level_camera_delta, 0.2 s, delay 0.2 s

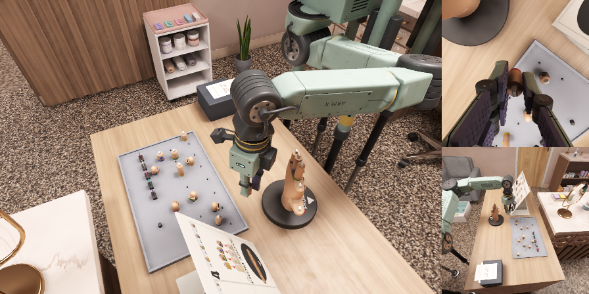R 42 529 364, -1 100 1, -50 0 -86, 15. Base. Camera 658, -3 74 67, 100 3 0

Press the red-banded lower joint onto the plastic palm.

R556473455499583500485 B500500500
